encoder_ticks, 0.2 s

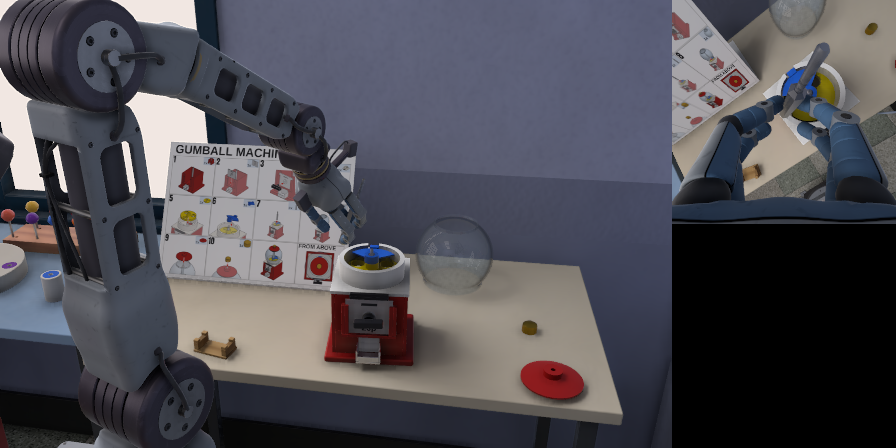R joints 23 -9 129 3 26 100, 742 -169 248, 52 -19 -84, -53 -83 -14, 9, tips 18 -6 146, 18 19 148, -18 24 146, -18 -24 147. Torso joints 271. Base. Camera -308 -373 728, 89 18 -41, 19 -98 -1
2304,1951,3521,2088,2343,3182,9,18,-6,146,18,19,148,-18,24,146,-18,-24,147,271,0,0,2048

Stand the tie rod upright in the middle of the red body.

2323,1949,3523,1982,2284,3169,0,18,7,139,18,0,142,-18,24,147,-18,-24,147,271,0,0,2048
